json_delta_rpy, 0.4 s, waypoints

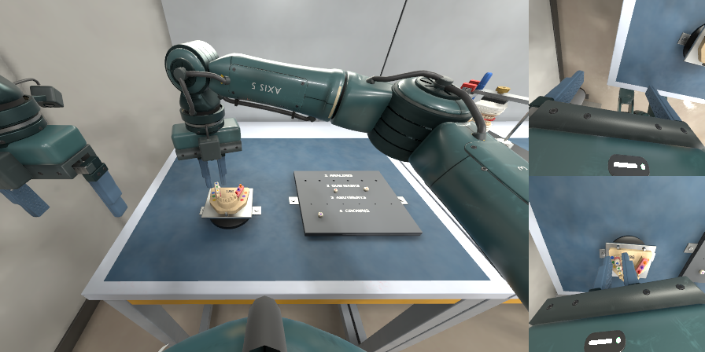R 429 102 75, -1 1 -100, 30 -95 -1, 18. L 311 277 124, 0 0 -100, 0 -100 0, 110. Base. Head 0 40. Camera 114 0 348, 77 0 -64, 0 -100 0

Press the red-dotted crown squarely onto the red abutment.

{"right": {"position": {"x": 4.2, "y": -33.5, "z": 21.5}, "rotation": {"roll": 0.0, "pitch": 0.0, "yaw": -0.2}}, "left": {"position": {"x": -0.2, "y": 0.2, "z": 0.1}}, "base": {"forward": -0.1, "left": -0.1, "turn_left": 0.0}}
